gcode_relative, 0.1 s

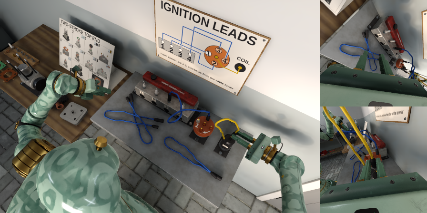R 595 -243 170, 15 97 -21, 99 -15 1, 16. L 437 334 206, 58 -28 -77, 39 -73 56, 34. Base. Camera 160 -168 948, 41 29 -86, 56 -83 -1

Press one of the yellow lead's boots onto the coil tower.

T1 G91 G1 X0.0 Y0.0 Z0.0 A0.0 B0.0 C0.0 S0.0
